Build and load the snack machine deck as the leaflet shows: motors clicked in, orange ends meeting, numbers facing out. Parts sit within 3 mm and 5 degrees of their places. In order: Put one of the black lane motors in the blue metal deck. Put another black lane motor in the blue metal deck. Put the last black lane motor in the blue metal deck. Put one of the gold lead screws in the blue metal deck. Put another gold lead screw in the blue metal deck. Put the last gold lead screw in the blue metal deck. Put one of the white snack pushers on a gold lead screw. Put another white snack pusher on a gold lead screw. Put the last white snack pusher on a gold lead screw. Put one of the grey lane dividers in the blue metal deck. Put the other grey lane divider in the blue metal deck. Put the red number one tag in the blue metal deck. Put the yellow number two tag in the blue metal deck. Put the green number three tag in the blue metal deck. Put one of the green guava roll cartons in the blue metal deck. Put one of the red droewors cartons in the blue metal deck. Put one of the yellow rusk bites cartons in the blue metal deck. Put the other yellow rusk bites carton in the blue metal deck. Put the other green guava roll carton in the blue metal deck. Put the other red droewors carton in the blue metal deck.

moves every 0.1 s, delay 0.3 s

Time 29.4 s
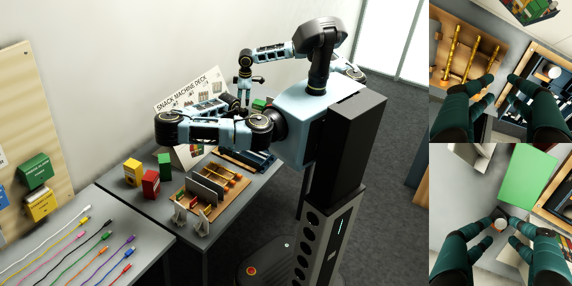C538 R539767664500600500489500401026t519479631i519521631m481521631r481479631e611692648 L518764568500600500525500597020t519518631i519482631m481482631r481518631e470695509

L501514491499510501500
L501507496
L501502499500501500500
hold
hold
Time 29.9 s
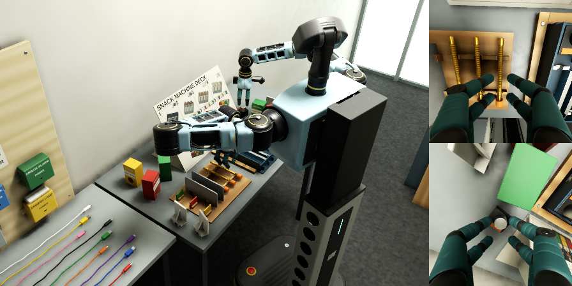C538 R539767664500600500489500401026t519479631i519521631m481521631r481479631e611692648 L517771559500600500558500581020t519518631i519482631m481482631r481518631e470698502

hold
R500507499
R500514499
R500518499500499500500
R501516500
R501515500
